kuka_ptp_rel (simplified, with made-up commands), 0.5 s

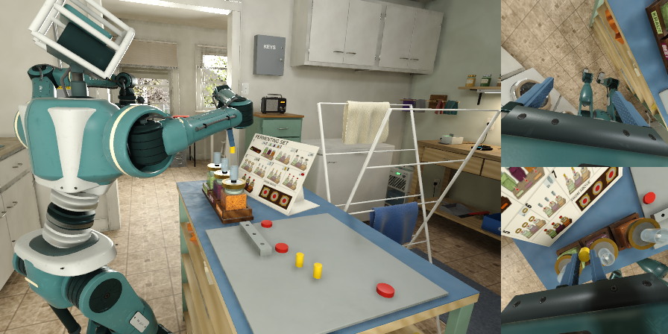R joints 102 19 -88 67 -93 103 -80, 575 -137 257, 11 -16 -98, -80 -60 1, 20. L joints 143 53 -121 120 -57 88 -122, 352 221 288, 0 0 -100, 0 -100 0, 110. Torso joints 426. Base. Camera -436 -784 469, 85 46 -25, 49 -87 3

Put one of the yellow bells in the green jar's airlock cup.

R: PTP_REL {A1 0.48, A2 -13.87, A3 0.13, A4 -15.17, A5 -0.84, A6 -2.53, A7 -12.42}
R: GRIP(0.0)
L: PTP_REL {A1 -0.02, A2 -0.12, A3 0.03, A4 -0.03, A5 0.04, A6 -0.02, A7 0.06}
